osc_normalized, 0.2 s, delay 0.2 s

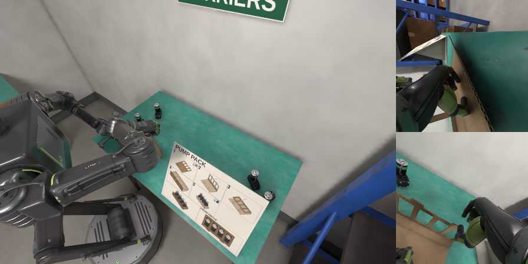R 444 73 945, 20 1 -98, 98 8 20, 11, tips 17 29 107, 18 65 108, 6 44 74, -10 40 66, -21 39 59. L 353 151 803, 67 6 -74, -9 100 0, 25, tips 16 -19 106, 16 -74 107, 6 -44 74, -9 -40 66, -21 -39 59. Base. Camera 374 -597 1675, 29 58 -76, 87 -49 -5

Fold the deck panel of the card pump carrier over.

[0.001, 0.001, -0.072, 0.000, 0.000, 0.000, 0.93, 0.000, 0.000, 0.000, 0.003, -0.013, 0.001, 0.000, 0.000, 0.000, 0.000, 0.000, 0.000, 0.000, 0.000, 0.000, 0.000, 0.000, 0.000, 0.000, 0.000, 0.000, 0.44, 0.000, 0.000, 0.000, 0.000, 0.000, 0.000, 0.000, 0.000, 0.000, 0.000, 0.000, 0.000, 0.000, 0.000, 0.000, 0.000, 0.000, 0.000]
